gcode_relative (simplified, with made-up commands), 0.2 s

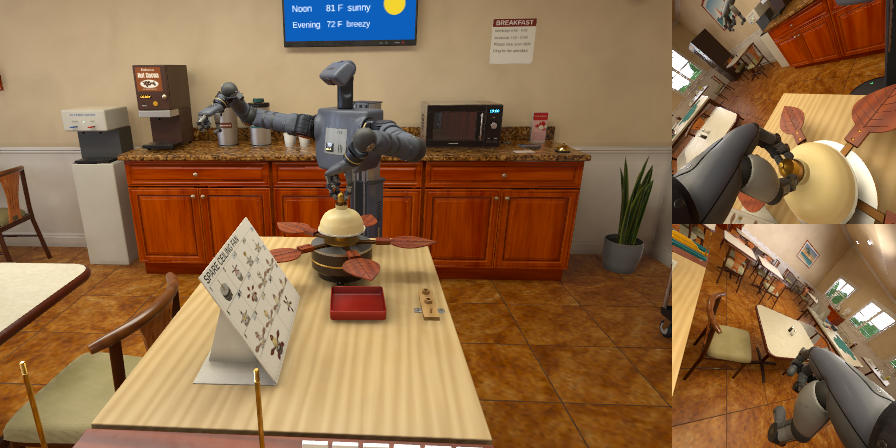R 519 -369 1175, 17 0 -98, 98 0 17, 29, tips 16 16 107, 16 77 108, 6 44 74, -10 40 66, -22 39 59. L 561 395 1036, 1 0 -100, -2 100 0, 18, tips 17 -29 124, 25 -62 126, 6 -62 125, -10 -42 56, -22 -42 51. Base. Camera 1705 1344 1437, -72 -61 -32, -64 76 -1

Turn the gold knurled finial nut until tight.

T1 G91 G1 X0.0 Y0.0 Z0.0 A0.0 B0.0 C0.0 S29.8
T2 G91 G1 X-1.4 Y-0.5 Z0.0 A-0.4 B-0.1 C-11.5 S3.5
T2 M100 (ring) -0.9 -1.5 -1.1
